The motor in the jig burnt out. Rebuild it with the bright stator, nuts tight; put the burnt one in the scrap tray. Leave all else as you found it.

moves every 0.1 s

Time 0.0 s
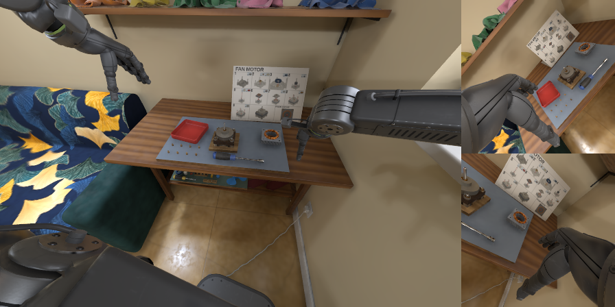C545 R551582337500600500533500595081t513490603i518589604m503590605r489590602l476588586e600523266 L439539341500600500467500405081t513510603i518411604m503410605r489410602l476412586e386514262

R501499499 L501499498
R501498499 L501498498
R500494499e500495500 L501494498e500494501
R500488498e500489501 L500488499e500488501
R500481498e500482501 L500481499e500481501
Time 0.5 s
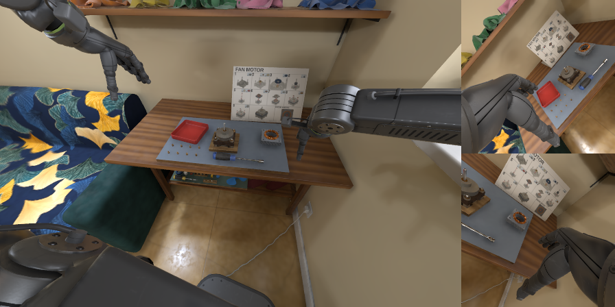C545 R551582337500600500533500595081t513490603i518589604m503590605r489590602l476588586e600522265 L439539341500600500467500405081t513510603i518411604m503410605r489410602l476412586e386514262

R501475498e500476500 L500475499e501475501
R501469499e500472499 L501469498e502471501
R501467499e500471499 L501466498e502470501
R501468499e500472500 L501468498e501471501
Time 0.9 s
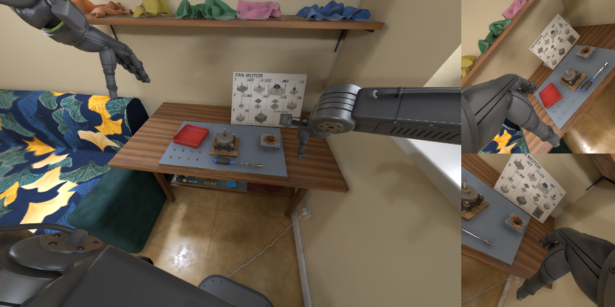C545 R551581337500600500533500595081t513490603i518589604m503590605r489590602l476588586e600523265 L439538341500600500467500405081t513510603i518411604m503410605r489410602l476412586e386514262

R500469499e500472500 L501469499e501471501
R500472499e500473500 L501471499e500472501
R500472499e500473500 L500471499e501472501
R501473498e500474500 L500473498e500473500
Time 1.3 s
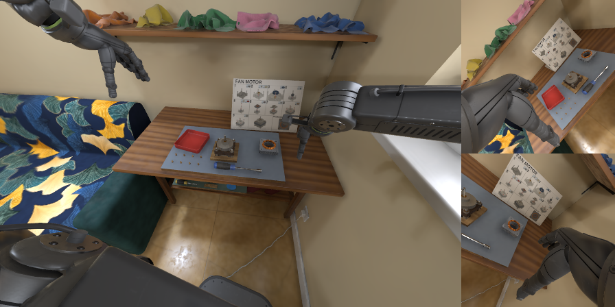C545 R551581337500600500533500595081t513490603i518589604m503590605r489590602l476588586e600523265 L439537341500600500467500405081t513510603i518411604m503410605r489410602l476412586e386514262

R501472498e500473500 L500472498e500473500
R501473498e500473500 L501473498e500473501
R501472499e500473500 L501472498e501472501
R501473499e500474501 L501473498e500473501
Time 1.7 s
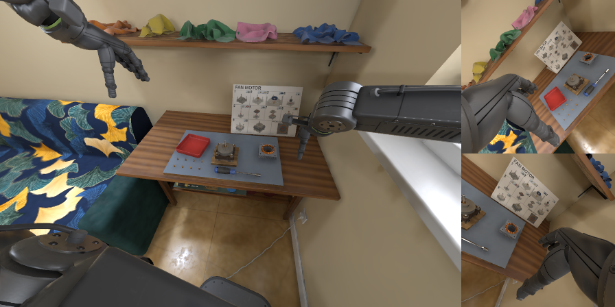C545 R551581337500600500533500595081t513490603i518589604m503590605r489590602l476588586e600522265 L439537341500600500467500405081t513510603i518411604m503410605r489410602l476412586e386514262

R500473499e500473501 L501472498e500472501
R500471498e500472501 L501471498e500471501
R500470498e500471500 L501470499e501470501
R501471498e500472500 L501471499e501471501
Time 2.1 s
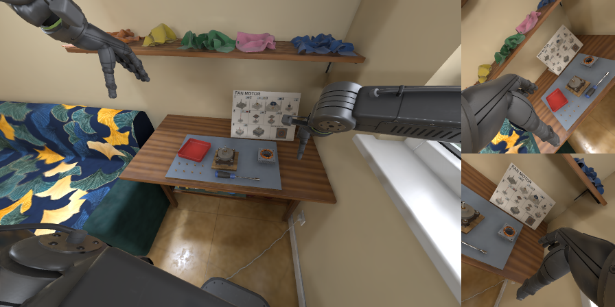C545 R551581337500600500533500595081t513490603i518589604m503590605r489590602l476588586e600523265 L439538341500600500467500405081t513510603i518411604m503410605r489410602l476412586e386514262

R501473499e500473500 L501472498e501472501
R501474499e500474501 L501473498e500473501
R501473499e500474501 L500472498e500473501
R501474498e500474501 L500474498e500473501
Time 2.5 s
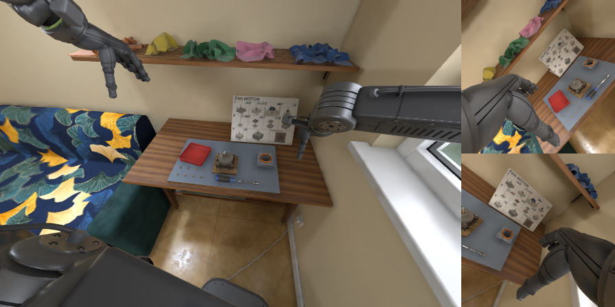C545 R551581337500600500533500595081t513490603i518589604m503590605r489590602l476588586e600523265 L439538341500600500467500405081t513510603i518411604m503410605r489410602l476412586e386514262

R501478498e500476502 L500478498e499475501
R500485498e500482502 L501485498e499481501
hold
hold
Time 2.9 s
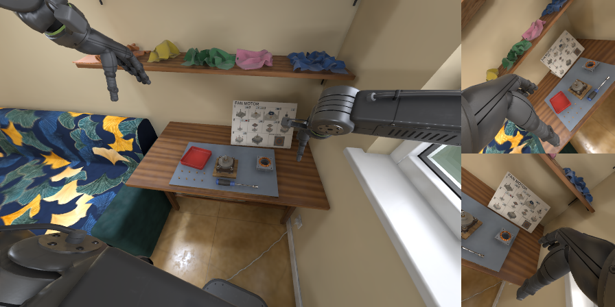C545 R551583337500600500533500595081t513490603i518589604m503590605r489590602l476588586e600523266 L439539341500600500467500405081t513510603i518411604m503410605r489410602l476412586e386515262

R501498499
hold
hold
hold
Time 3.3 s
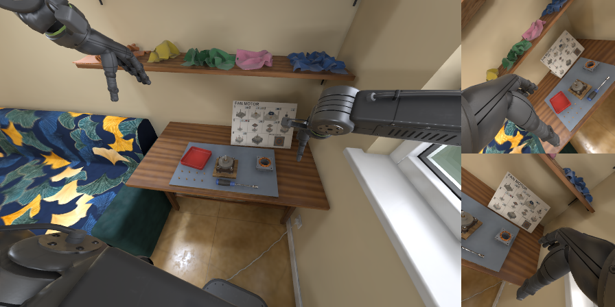C545 R551582337500600500533500595081t513490603i518589604m503590605r489590602l476588586e600523265 L439539341500600500467500405081t513510603i518411604m503410605r489410602l476412586e386514262

hold
B502502500
B506509499
L500499500 B513518497
B519527495
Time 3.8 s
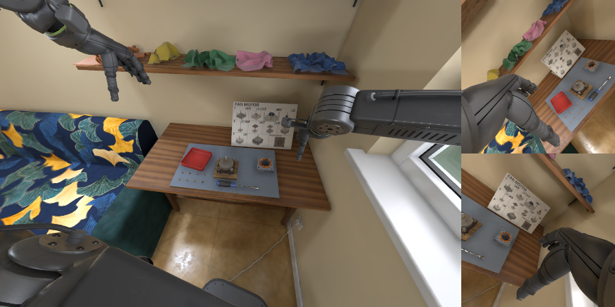C545 R550582338500600500533500595081t513490603i518589604m503590605r489590602l476588586e599524267 L439539342500600500467500405081t513510603i518411604m503410605r489410602l476412586e385514264

B525534495
B530541494
B534547493
B537552492
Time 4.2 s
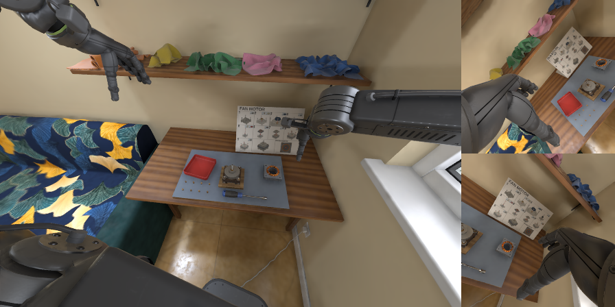C545 R551582337500600500533500595081t513490603i518589604m503590605r489590602l476588586e600523266 L439539342500600500467500405081t513510603i518411604m503410605r489410602l476412586e386514263

B540555491
B541556491
B541556491
B539554492
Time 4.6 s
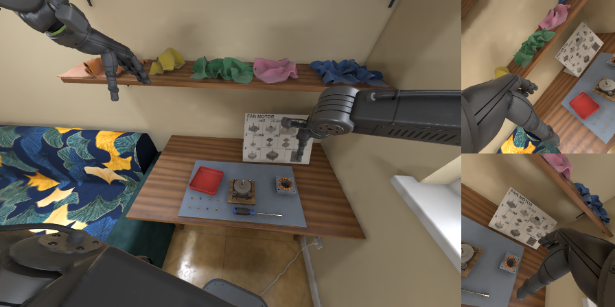C545 R551582337500600500533500595081t513490603i518589604m503590605r489590602l476588586e600523265 L439539341500600500467500405081t513510603i518411604m503410605r489410602l476412586e386514262

B537551492
B534547493
B530541494
B524534495
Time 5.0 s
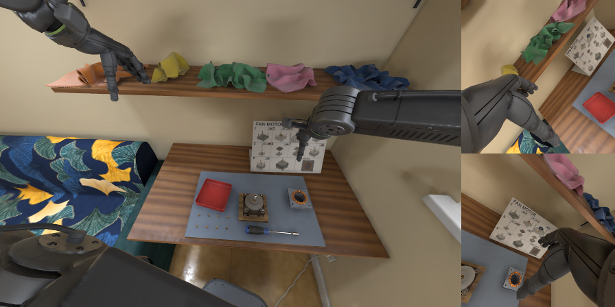C545 R551582336500600500533500595081t513490603i518589604m503590605r489590602l476588586e601523264 L440539341500600500467500405081t513510603i518411604m503410605r489410602l476412586e387514261

B518526496
B512517497
B506508499
hold
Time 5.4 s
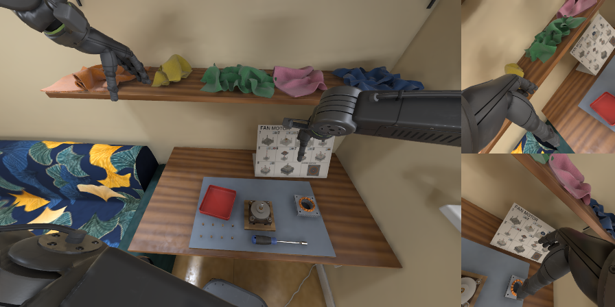C545 R551582336500600500533500595081t513490603i518589604m503590605r489590602l476588586e602523263 L440539340500600500467500405081t513510603i518411604m503410605r489410602l476412586e387514261

hold
hold
hold
hold
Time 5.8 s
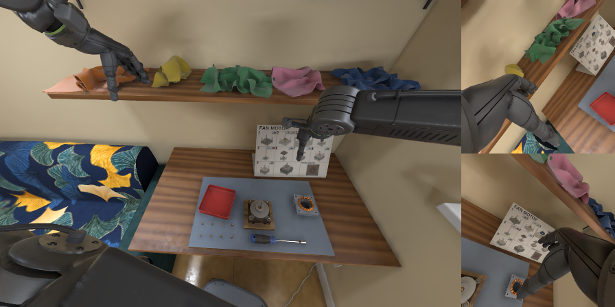C545 R551582337500600500533500595081t513490603i518589604m503590605r489590602l476588586e600523266 L439539341500600500467500405081t513510603i518411604m503410605r489410602l476412586e386514263

hold
hold
hold
hold
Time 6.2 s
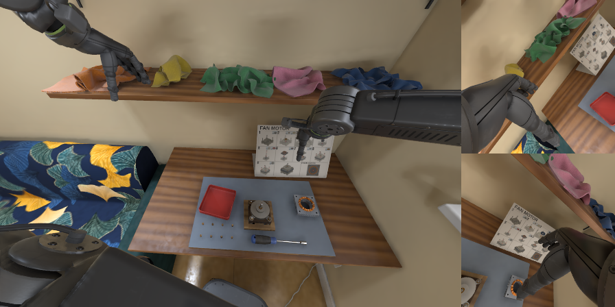C545 R551582337500600500533500595081t513490603i518589604m503590605r489590602l476588586e600523265 L439539341500600500467500405081t513510603i518411604m503410605r489410602l476412586e386514262

hold
hold
hold
hold
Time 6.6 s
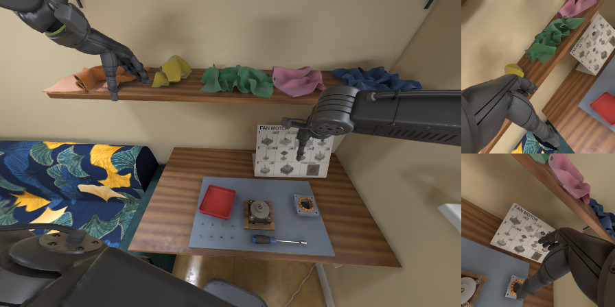C545 R551582337500600500533500595081t513490603i518589604m503590605r489590602l476588586e600523265 L439539341500600500467500405081t513510603i518411604m503410605r489410602l476412586e386514262

Ri501500500r500487501l500496502
Ri502500500m501500500r500463494l502476506
Rm502500500r502447471l505451493
Rr502457456l506449470
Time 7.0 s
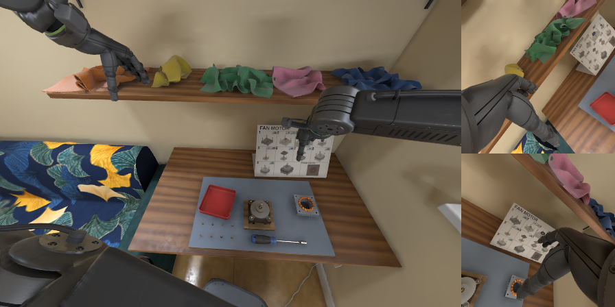C545 R551582337500600500533500595081t513490603i519589604m504590605r489554596l478564591e600523265 L439539341500600500467500405081t513510603i518411604m503410605r489410602l476412586e386514262

Rr502481462l504469460
Rr501496481
Rl500500489
Rr500500498
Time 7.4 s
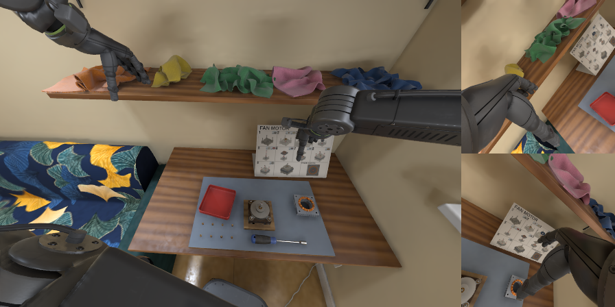C545 R551582337500600500533500595081t513489603i520589604m505590605r492534559l482532553e600523265 L439539341500600500467500405081t513510603i518411604m503410605r489410602l476412586e386514262

Rr500500497l501500498
Rr500500498l501500498 Li501500500r500513501l500504502
Rr500500498 Li502500500m501500500r500537494l502524506
Rl500501499 Lm502500500r502553471l505549493
Lr502542456l506551470
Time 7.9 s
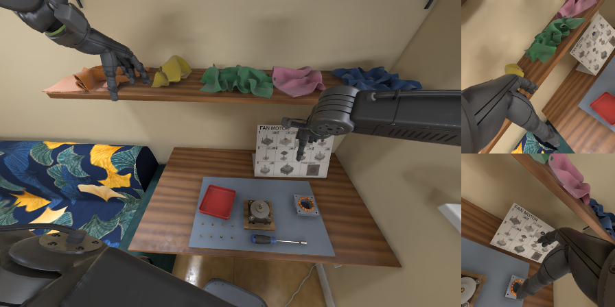C545 R551582337500600500533500595081t513489603i520589604m505590605r492534556l483532550e600523265 L439539341500600500467500405081t513510603i519411604m504410605r489446596l478436591e386514262

Lr502521463l504531460
Ll502509472
Ll499499489
Lr500500498l501500497
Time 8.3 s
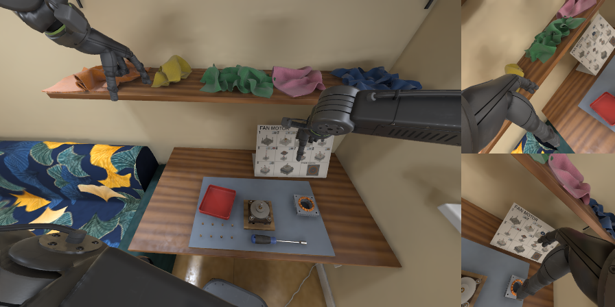C545 R551582337500600500533500595081t513489603i520589604m505590605r492534556l482533550e600523265 L439539341500600500467500405081t513511603i520411604m505410605r491467559l482468553e386514262

L499502499r500500498
L494509503501501500500r500499497l500499498
L487523509501502501500l500499498
L481540516502504501500r500500498l500500499e485534513
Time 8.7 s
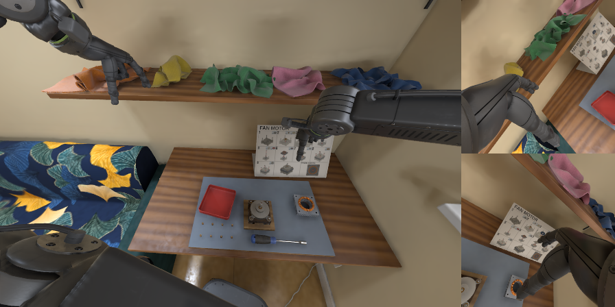C545 R551582337500600500533500595081t513489603i520589604m505590605r492534556l482533550e600523266 L437543343500600500466500406081t513511603i520411604m505410605r491466556l482467550e384517263

L482560522503508502500r500500499e481549519
L490578526504513504500e482563528
L508593527505519506500e488573538
L534602526506525505500e496579546
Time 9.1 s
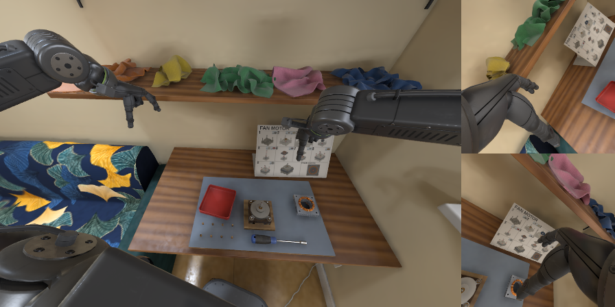C545 R551582337500600500533500595081t513489603i520589604m505590605r492534556l482533550e600523265 L434569352497600504453502412081t513511603i520411604m505410605r491466556l482468550e379535270

L566604523508527500500e509584554
L596601519509524490500e521581559
L620593510507520479500e534577559
L636580494504518472500e544567557
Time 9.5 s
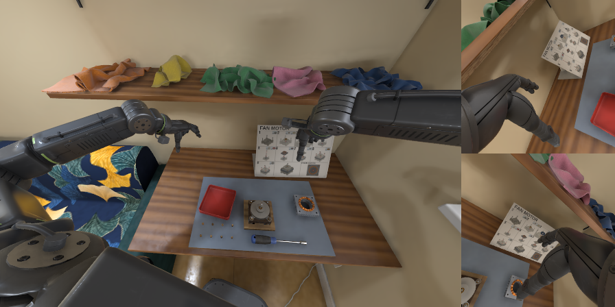C545 R551582337500600500533500595081t513489603i520589604m505590605r492534556l482533550e600523265 L463601359511599511433516427081t513511603i520411604m505410605r491466556l482468550e383561288

L640566474501519469500e550557552
L632552455499521471500e551547544
L615539444498522474500e549537536
L592527443497520479500e543528528
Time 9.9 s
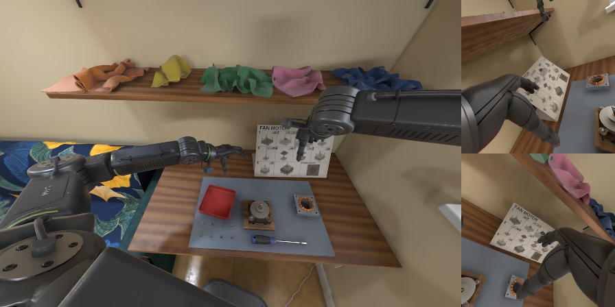C545 R550582337500600500533500595081t513489603i520589604m505590605r492534556l482533550e600523265 L505618347542591504427536443081t513511603i520411604m505410605r491466556l482468550e399578303

L566518451497517485500e534519520
L540510465498511491500e522511512
L519505481499506495500e512505506
L507501491
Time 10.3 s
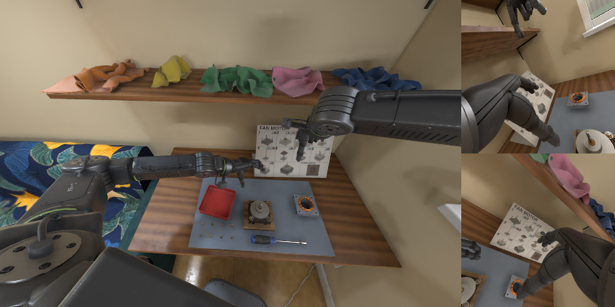C545 R550583337500600500533500595081t513489603i520589604m505590605r492534556l482533550e600523265 L519622336551586497424543451081t513511603i520411604m505410605r491466556l482468550e407583308

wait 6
L500499498
hold
hold
hold
R497508494500499500500t500504501i500493501m500496500 L501509498t500496501i500507501m500504500
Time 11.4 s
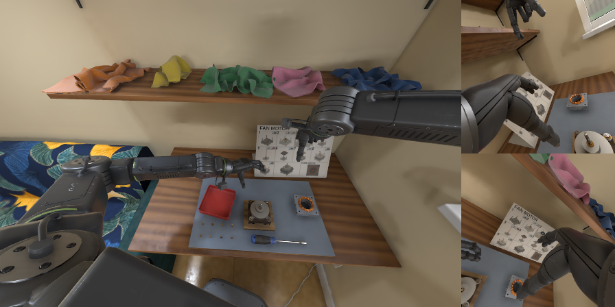C545 R551583337500600500533500595081t513489603i520589604m505590605r492534556l482533550e600523265 L519622336551586496424543451081t513511603i520411604m505410605r491466556l482468550e407583308

R494519488500498500500t500509501i500488501m500491500 L500520498t500491501i500512501m500509500
R488535478500496500500t500511501i500486501m500488500 L500537498t500489501i500514501m500512500
R483549471500494500500t500513500i500488500m500488500 L500550498t500487500i500512500m500512500
R479561464500492500500t500512500i500490500m500488500e502526511 L500559498t500488500i500511500m500512500
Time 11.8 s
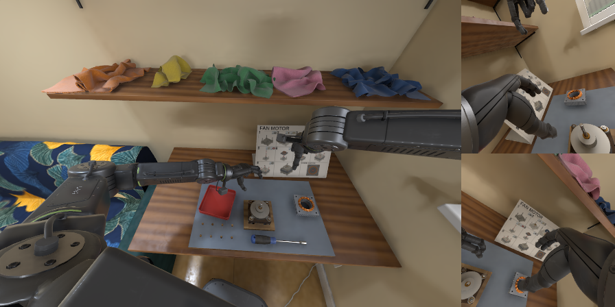C545 R547592332500600500529500596063t513501605i520574606m505578605r492534556l482533550e601527267 L519631336552586496424544451063t513499605i520426606m505422605r491466556l482468550e409588307

R476569459500491500500t500506500i500496500m500493500e498531516 L500560498t500488500i500511500m500512500
R474573456500490500500t500506500i500497500m500495500e496538519 L500551498t500486500i500512500m500512500
R474575455500490501500t500506500i500498500e493545521 L500538499t500488500i500505500m500512500
R473575455500490501500t501521497i500490499m500491498r500500498l500500499e490552522 L500523499t500495500i500505500m500505500
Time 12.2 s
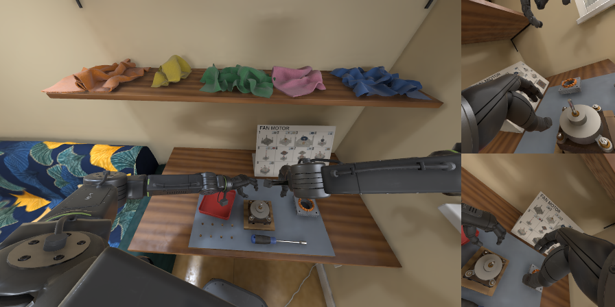C545 R540615319501600500519500598048t513509604i520569606m505570605r492534556l482533550e600538272 L519649336552586496424544451034t513484605i520439606m505437605r491466556l482468550e413595305

R474575455500491501500t500503500i500498500m500498500r500500499l500499500e487556521 Lt500497500m500505500
R474573457500491501500t500497500i500502500r500499500l500500501e483560518 Lt500497499i500503499m500502499e501501500
R476570459500492501500i500505500r500500501l500500501e483560514 Lt501482495i499510497m500510497r500500498l500499498
R481562467500493500500e484554509 Lt500498500i500502500m500501500r500500499l500499500
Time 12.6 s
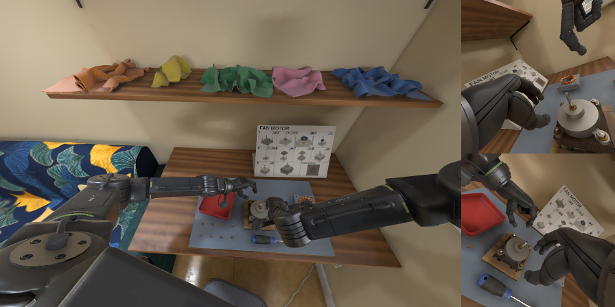C545 R531639305500600500509500600042t513513604i520567605m505568605r492533555l482533550e595557279 L519652336551586496424543451023t513478604i519443605m505442604r491466555l482467550e414597304

R487554476500495500500e484546505 Lt501487497i500507499m500507498r500500498l500499499
R492548486e488539501 Lt499508502i501495501m500496501r500500501l500500501
R496545493e490534499 Lm500497501
R499540496
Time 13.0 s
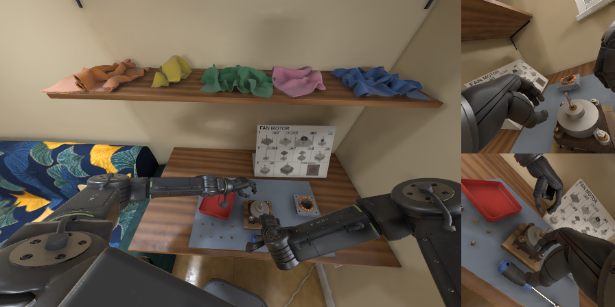C545 R528656299500600500505500600045t513511604i520568605m505568605r492534556l482533550e590571280 L519652336551586497424543451020t513476604i520443605m505443604r492466555l482467550e414597304

R500534498 Li500498501
R501522498e500520493
R500511499
hold
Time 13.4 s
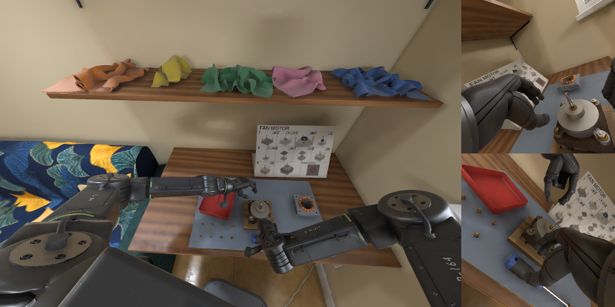C545 R528665299500600500505500600045t513511604i520568605m505568605r492534556l482533550e589578278 L519652336551586497424543451026t512480604i520441606m505442605r492466555l482467550e414597304

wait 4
R501499499
R501499498
hold
hold
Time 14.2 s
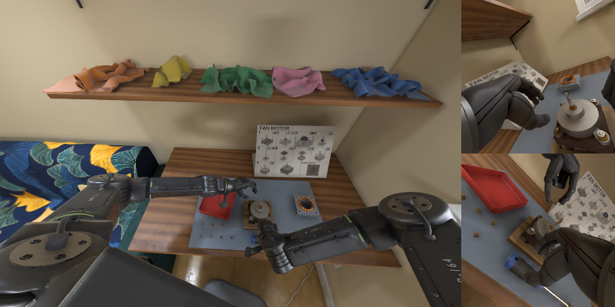C545 R528666299500600500505500600045t513511604i520568605m505568605r492534556l482533550e589579278 L519652336551586496424543451026t512480604i520441606m505442605r492466555l482467550e414597304

R500499499
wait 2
R500508498t500498500i500502500m500502500e502510495
R500518497e503523488
R501526496e504531483
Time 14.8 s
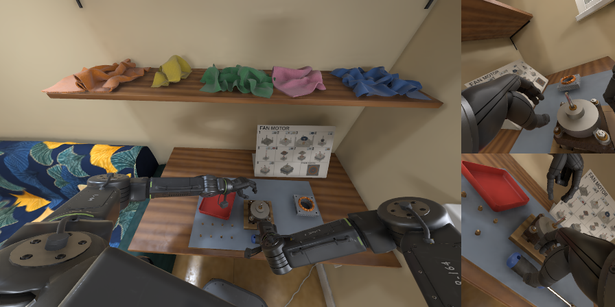C545 R528669299500600500505500600047t513510604i520570605m505570605r492534556l482533550e590581277 L519652336551586496424543451026t512480604i520441606m505442605r492466555l482467550e414597304

R501528497e503533481
R501528498e502531480
R500525499e501528481
R500517498e501519486
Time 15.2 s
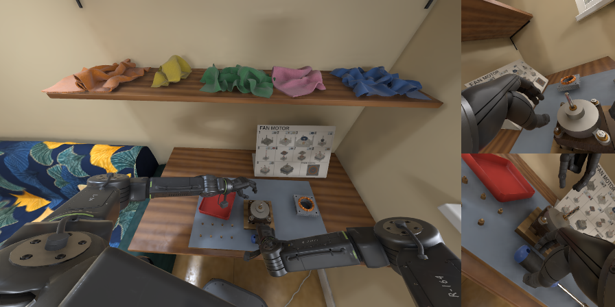C545 R528677298500600500505500600048t513509604i520570605m505570605r492534556l482533550e590592271 L519651336551586497424543451026t512480604i520441606m505442605r492466555l482467550e414597304

R500509498
hold
hold
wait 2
Rt500506500i500495500m500495500
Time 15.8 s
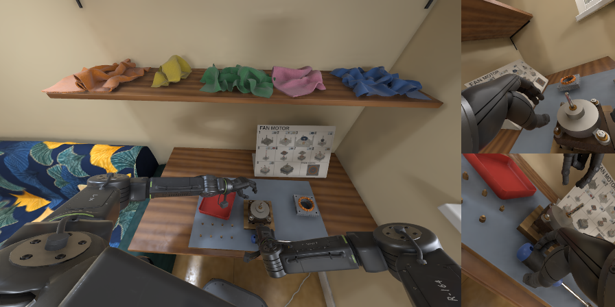C545 R528679298500600500505500600048t513509604i520570605m505570605r492534556l482533550e590594269 L519651336551586496424543451026t512480604i520441606m505442605r492466555l482467550e414597304

hold
Ri500495500m500495500
Rt500504500i500495500m500495500
Rt500504500i500495500m500495500
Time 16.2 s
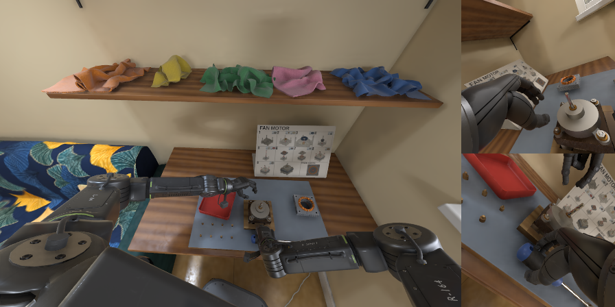C545 R528679298500600500505500600038t513515604i520565605m505565605r492534556l482533550e590594269 L519651336551586496424543451026t512480604i520441606m505442605r492466555l482467550e414597304

Rm500495500
Rt500504500i500496500m500495500
Rt500504500i500496500m500495500
Rt500499500i500496500m500500499
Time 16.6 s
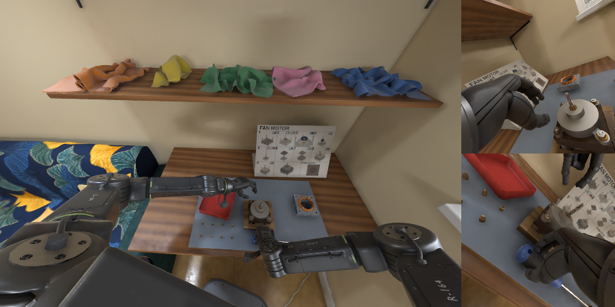C545 R528679298500600500505500600030t513518605i520560605m505560606r492534556l482533550e590594269 L519651336551586496424543451026t512480604i520441606m505442605r492466555l482467550e414597304

Rt500503499i500499500m500498499r500500499l500500499
Rt500505499r500500498l500500498
Rt500506499m500497500r500500497
Ri500498499l501500498
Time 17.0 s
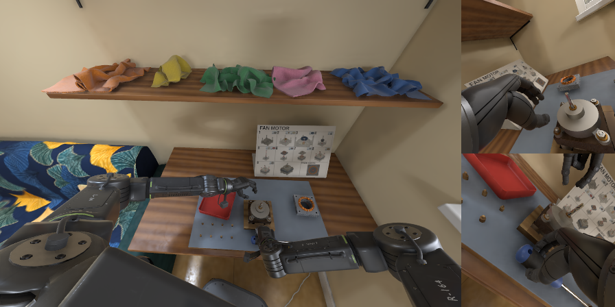C545 R528679298500600500505500600029t513518604i520560606m505560605r492534554l482533549e590594269 L519651336551586496424543451026t512480604i520441606m505442605r492466555l482467550e414597304

Rr500500498l501500498
Rr500501498
Rm500497499
R501498499
R502492501
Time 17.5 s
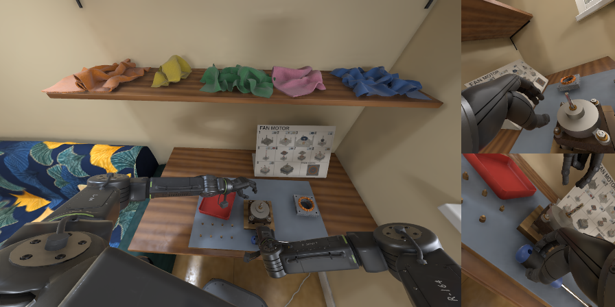C545 R528679298500600500505500600029t513518604i520560605m505559605r492535551l482533547e591594269 L519651336551586496424543451026t512480604i520441606m505442605r492466555l482467550e414597304

R503483502
R505473502
R508465500e515478502
R513458499e520472500
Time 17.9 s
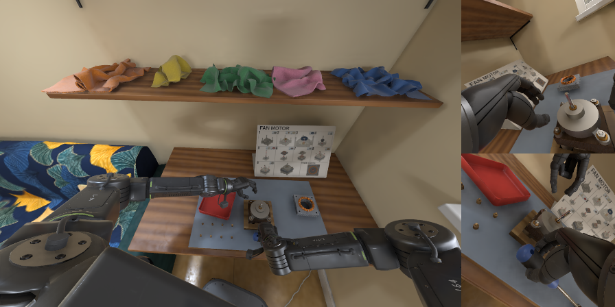C545 R530670299500600500505500600029t513518604i520560605m505559605r492535551l482533547e594590269 L519651336551586496424543451026t512480604i520441606m505442605r492466555l482467550e414597304

R518452498e525466497
R525449498e530461492
R530448497e533458486
R536451497e536457478
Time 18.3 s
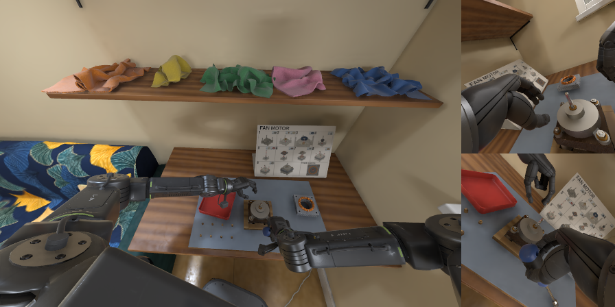C545 R538654298500600500505500600029t513518604i520560605m505559605r492535551l482533547e603578267 L519652336552586496424544451026t512480604i520441606m505442605r492466555l482467550e414597304

R541454496e537457470
R546459496e536459462
R550464496e537466450
R552470496e534474442
